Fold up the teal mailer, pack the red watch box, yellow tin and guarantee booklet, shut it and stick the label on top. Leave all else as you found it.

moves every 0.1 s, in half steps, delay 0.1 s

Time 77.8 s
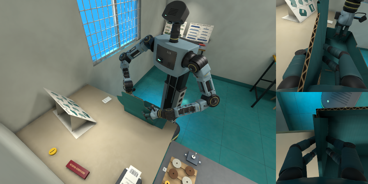C542 R479718454500600500583500444015t519485629i519516629m481517629r481486629e469641527 L511698408423547543543489590000t519507630i519495630m481494630r481506630e625658405

Rt500509496m500482492r500519490
Rt500510496i500484493r500520490
Rm500486494r500519490
R504498498t500508497i500487494m500487494r500519490
Rt500509496i500486493m500485493r500520489
Ri500485492m500484492r500521488 Lt500481490i500531477m500536470
Rt500510495i500484491m500483491r500522487
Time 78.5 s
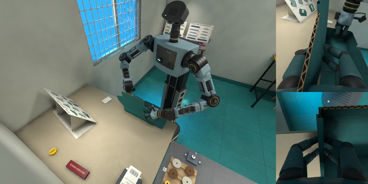C542 R479719455500600500583500443004t519489627i519509627m481509627r481490627e469641527 L511698408423547543543489590000t519507630i519495630m481494630r481506630e626657405

Rt500511495i500483491m500482491r500523487
Rt500512494i500482490m500481490r500524486
Ri500481489m500480489r500525485
Rt500513493i500480488m500480488r500526484
Rm500479488
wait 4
R501498498
R501496498500498500500t500511495i500482490m500482490r500523486
Rt500508497i500486493m500486493r500520490
R501496498t500505498i500491496m500490496r500514494
Rt500502499i500497499m500497499r500505498
R500494500t500499500i500501500m500501500r500499500
R500480500t500498500i500502500m500502500r500498500
R500464500t500500499i500500499m500500499r500500499
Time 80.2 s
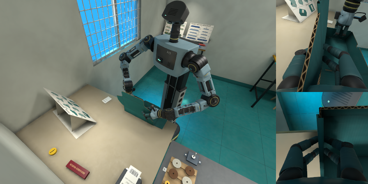C542 R479718455500600500583500444006t519488628i519510628m481511628r481488628e469641527 L511698408423547543543489590000t519507630i519495630m481494630r481506630e626657405

R500442500t500499499i500501499m500501499r500499499
R499430502500502500500t500495500i500506500m500506500r500495500
R499438502500520500500t500491503i500510502m500509502r500491502
R498458503500544500500t500491503i500511503m500511503r500490502
R496478505500570500500t500493503i500509503m500509503r500492503
